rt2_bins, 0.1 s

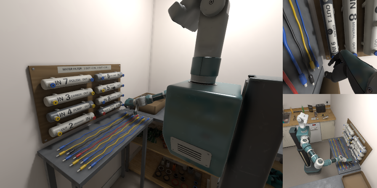R 707 -384 70, 50 -51 -70, 85 45 27, 11, tips 15 29 125, 15 65 126, 6 44 74, -10 40 66, -22 39 60. Base. Camera -34 412 505, 58 -77 -27, -79 -61 5

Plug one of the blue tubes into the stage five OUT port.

0 130 128 123 128 126 129 226 128 128 128 128 128 128 128 128 128 128 128 128 128 128 128 128 128 128
